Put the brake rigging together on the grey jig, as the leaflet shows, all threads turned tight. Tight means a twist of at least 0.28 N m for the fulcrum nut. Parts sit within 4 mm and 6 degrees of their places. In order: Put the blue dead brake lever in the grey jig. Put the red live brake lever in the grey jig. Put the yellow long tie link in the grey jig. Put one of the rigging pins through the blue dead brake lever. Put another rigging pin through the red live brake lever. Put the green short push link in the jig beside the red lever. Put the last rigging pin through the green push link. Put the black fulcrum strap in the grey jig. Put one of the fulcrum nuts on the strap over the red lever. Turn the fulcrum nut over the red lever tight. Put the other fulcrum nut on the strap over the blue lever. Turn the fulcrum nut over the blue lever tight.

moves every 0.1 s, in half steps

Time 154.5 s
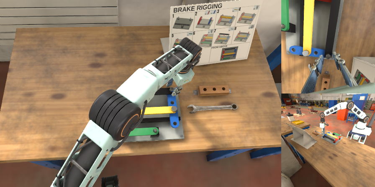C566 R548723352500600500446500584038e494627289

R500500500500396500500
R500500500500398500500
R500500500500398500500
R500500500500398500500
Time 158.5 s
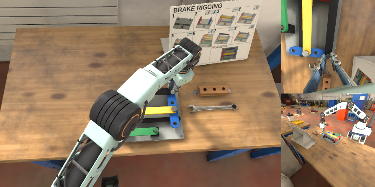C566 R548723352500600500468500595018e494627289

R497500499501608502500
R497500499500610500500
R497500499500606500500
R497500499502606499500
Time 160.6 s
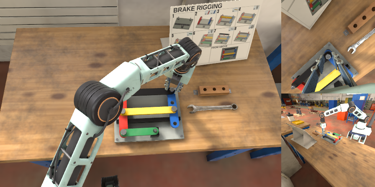C566 R548723352500600500591500458031e483631298

R500500500500460500500
R500500500500424500500
R502498499500404500500
R500500500500394500500
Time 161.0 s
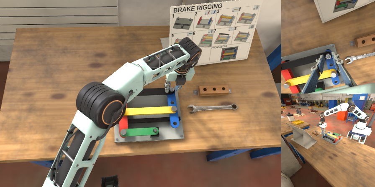C566 R548723352500600500599500515031e485630296

R500500500500392500500
R500500500500390500500
R500500500500392500500
R500500500500390500500
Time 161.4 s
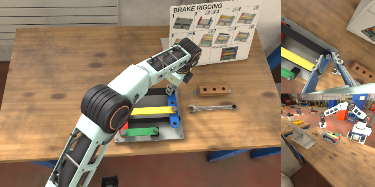C566 R548724352500600500555500583031e488628293

R500500500500390500500
R500500500500390500500
R500500500500390500500
R500500500500392500500
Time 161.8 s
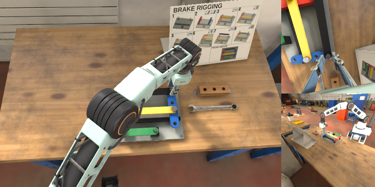C566 R548724352500600500475500597031e492627290

R500500500500392500500
R500498500500390500500
R500498500499390498500
R500500500499390498500
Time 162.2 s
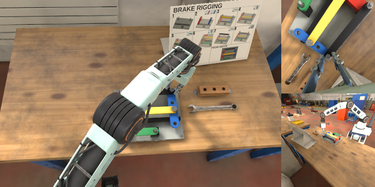C566 R548723352501600500412500547031e496626287

R500502500500390500500
R502502499498390501500
R500500500498392501500
R498500501500392500500
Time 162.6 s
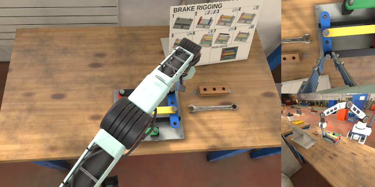C566 R548723352500600500406500466031e500627284

R500500500500392500500e525504480
R500500500500392500500
R500500500500390500500
R498500501500392500500
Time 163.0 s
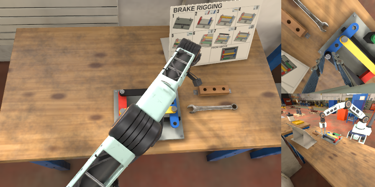C566 R548723352500600500461500408031e505628280

R500500500500402500500
R500500500500420500500
R500500500500454500500
R500500500500484500500
